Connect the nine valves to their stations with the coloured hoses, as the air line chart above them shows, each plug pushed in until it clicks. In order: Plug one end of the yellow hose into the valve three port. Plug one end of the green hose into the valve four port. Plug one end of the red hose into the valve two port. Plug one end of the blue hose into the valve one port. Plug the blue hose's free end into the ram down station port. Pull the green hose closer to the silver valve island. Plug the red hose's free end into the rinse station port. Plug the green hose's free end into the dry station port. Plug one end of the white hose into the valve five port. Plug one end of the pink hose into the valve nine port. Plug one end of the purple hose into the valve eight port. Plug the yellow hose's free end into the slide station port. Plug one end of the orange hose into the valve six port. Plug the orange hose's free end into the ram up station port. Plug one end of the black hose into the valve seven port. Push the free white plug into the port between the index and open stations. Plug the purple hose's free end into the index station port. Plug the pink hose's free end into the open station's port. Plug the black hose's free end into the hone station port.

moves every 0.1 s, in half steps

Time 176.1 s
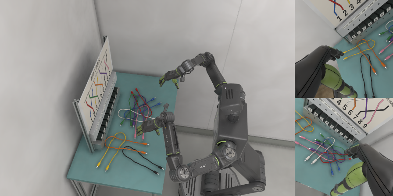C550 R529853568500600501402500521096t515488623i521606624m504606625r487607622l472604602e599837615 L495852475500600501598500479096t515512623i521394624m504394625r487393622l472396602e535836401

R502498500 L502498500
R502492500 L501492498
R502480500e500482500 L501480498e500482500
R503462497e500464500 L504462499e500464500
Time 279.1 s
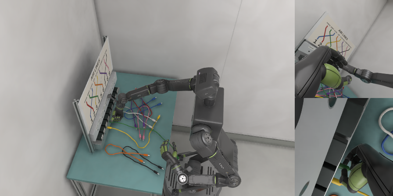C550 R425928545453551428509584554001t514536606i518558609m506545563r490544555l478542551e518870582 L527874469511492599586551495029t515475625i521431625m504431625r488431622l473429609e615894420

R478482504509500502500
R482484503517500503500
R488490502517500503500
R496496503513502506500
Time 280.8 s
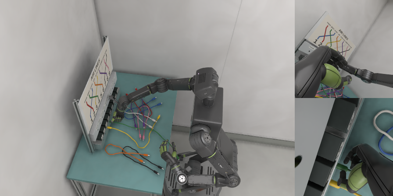C550 R426928545449558437509576564013t516527607i517567609m506544565r490542557l477541551e519869585 L526874469511492599586551495029t515475625i521431625m504431625r488431622l473429609e615894420

Rt501496500i500503499m500500506r500498507l501499504
Rt501501500m500500506l501499506
Ri500499500r500500504
Rl501499504
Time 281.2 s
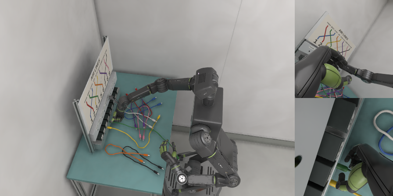C550 R426928545449558437509576564018t517524607i517570608m506544573r490540564l478539557e519869585 L526874469511492599586551495029t515475625i521431625m504431625r488431622l473429609e615894420

Rm500500501r500500502l501500502
R503494504498502498500
R508486511491504496500r500500501
R516476517480506494500
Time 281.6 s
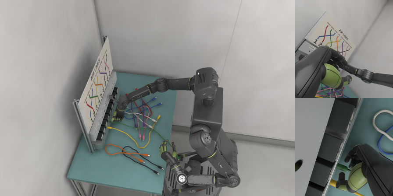C550 R426928545448558437510577563017t517524607i517569608m506544574r490540566l479539559e519869586 L526874469511492599586551495029t515475625i521431625m504431625r488431622l473429609e615894420

R524468520471506489500
R532458518465506487500
R541450512458504486500
R553450508450504485500
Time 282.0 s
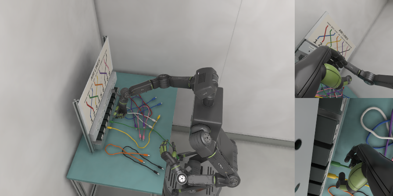C550 R433919549450544426521590539017t517524607i517569608m506544574r490540566l479539559e525870596 L526874469511492599586551495029t515475625i521431625m504431625r488431622l473429609e615894420

R564456504442502483500
R576462501435500482500
R581466496434496485500e566554536
R587468495433494489500
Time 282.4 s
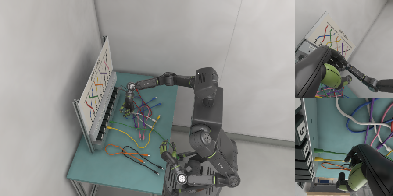C550 R446911548452518414532595502017t517524607i517569608m506544574r490540566l479539559e537878606 L526874469511492599586551494029t515475625i521431625m504431625r488431622l473429609e615894420

R594468492431492491500
R600470492432492495500
R606474497435494501500
R611474503438496506500
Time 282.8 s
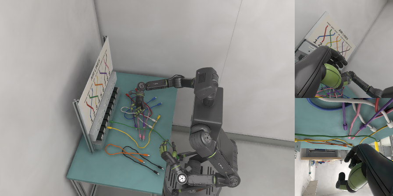C550 R466902547456477413538582458017t517524607i517569608m506544574r490540566l479539559e556891611 L526874469511492599586551494029t515475625i521431625m504431625r488431622l473429609e615894420

R612468508441498512500
R611460517445502519500
R609454525450506524500
R607450528457510529500
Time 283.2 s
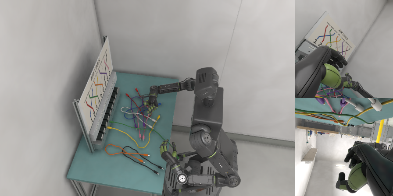C550 R490893550460439431531562427017t517524607i517569608m506544574r490540566l479539559e581899611 L527874469511492599586551494029t515475625i521431625m504431625r488431622l473429609e615894420

R608446530462516534500
R602444533468520535500
R603440535471524536500
R599440536474530536500
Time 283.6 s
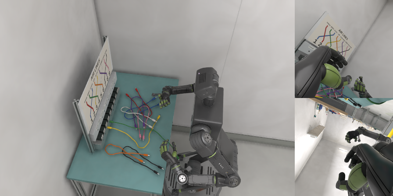C550 R517878559472414458503543410017t517524607i517569608m506544574r490540566l479539559e606901607 L527874469511492599586551494029t515475625i521431625m504431625r488431622l473429609e615894420

R593444537478536531500
R587450536480538524500
R579456529481538518500
R571462521482534512500
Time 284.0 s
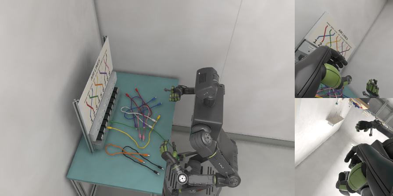C550 R536866567480405478472528408017t517524607i517569608m506544574r490540566l479539559e629898595 L527874469511492599586551494029t515475625i521431625m504431625r488431622l473429609e615894420

R562468512484528509500
R551474508487524507500
R538480509491520504500
R526486507495514503500
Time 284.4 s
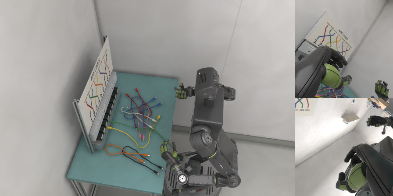C550 R548860570481402490454518413017t517524607i517569608m506544574r490540566l479539559e643893581 L527874469511492599586551495029t515475625i521431625m504431625r488431622l473429609e615894420

R511492504
R500498502498502500500
R496500501
hold
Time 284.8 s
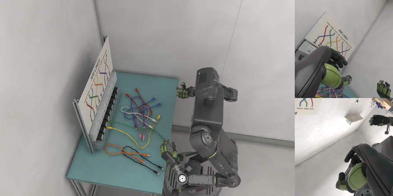C550 R550859570482402492451516414017t517524607i517569608m506544574r490540566l479539559e645892578 L527874469511492599586551494029t515475625i521431625m504431625r488431622l473429609e615894420

Li500499500
Lt499507501i499491502m500506496r500503499
Lt499519502i497479502m501521481r501517489l502510497
Lt500530500i495470500m501524465r502528470l505525485
Lt500530497i495473496m501516461r502525452l507532463
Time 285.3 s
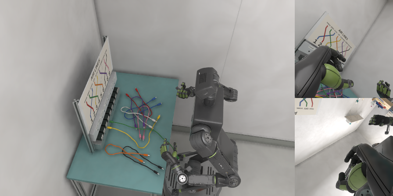C550 R550859570482402492451516414017t517524607i517569608m506544574r490540566l479539559e645892578 L527874469511492599586551494047t514493627i518411627m505451606r488449609l475441605e615894420

Lt501520496i498484496m501506469r502512462l504521456
Li499493498r501501476l501507468
Lm501501493r500498493
Lt500501500r500499495l500499496
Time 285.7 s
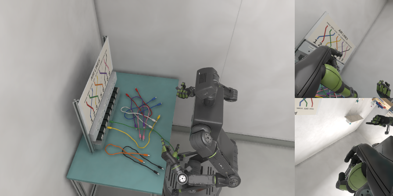C550 R550859570482402492451516414017t517524607i517569608m506544574r490540566l479539559e645892578 L527874469511492599586551495072t515512623i516394624m506457575r490460568l479462561e615894420

Lm500500499r500500498
hold
B500499498
B501496489
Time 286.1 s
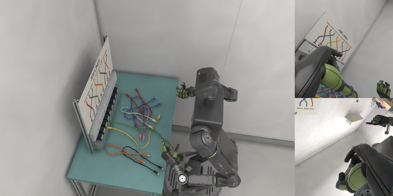C550 R550859570482402492451516415017t517524607i517569608m506544574r490540566l479539559e645892578 L527874469511492599586551494072t515512623i516394624m506457574r490460567l479461560e615894420

B502491475
B503486460
B503481448
B504477438
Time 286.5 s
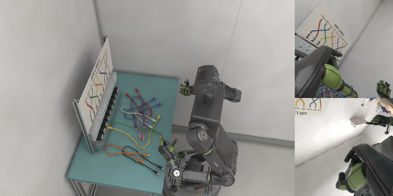C550 R557859579481402494441516420017t517524607i517569608m506544574r490540566l479539559e653892577 L523874482522492597585551485072t515512623i516394624m506457574r490460567l479461560e606894423

B504474431
B504473428
B504473428
B504476432
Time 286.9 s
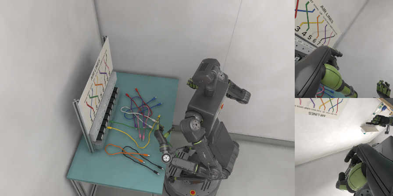C550 R576859596480402499426516435017t517524607i517569608m506544574r490540566l479539559e668892573 L521874508542492590580551467072t515512623i516394624m506457574r490460567l479461560e589894433

B504478439
B504481448
B503486461
B502491474
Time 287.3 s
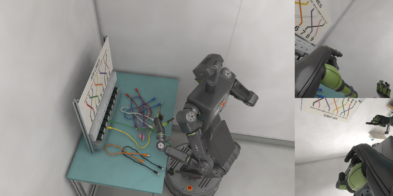C550 R590859605480402502417516446017t517524607i517569608m506544574r490540566l479539559e679892567 L523874526555492583574551456072t515512623i516394624m506457574r490460567l479461560e578894442

B500496488
hold
hold
hold
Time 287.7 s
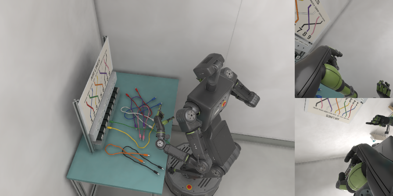C550 R593859606480402502415516449017t517524607i517569608m506544574r490540566l479539559e680892566 L524874529558492581572551453072t515512623i516394624m506457574r490460567l479461560e577894443

hold
hold
hold
hold
